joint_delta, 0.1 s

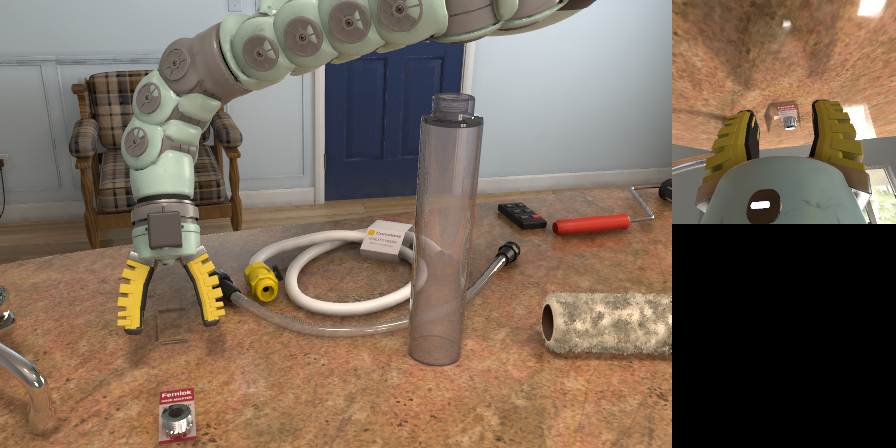R joints 77 24 20 -3 38 -28 -130, 226 -416 51, 51 1 -86, -4 100 -1, 56. Torso joints 779. Camera 839 -372 403, -91 19 -38, 20 98 1

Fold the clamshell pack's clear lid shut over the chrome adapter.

R530493485511510494511499
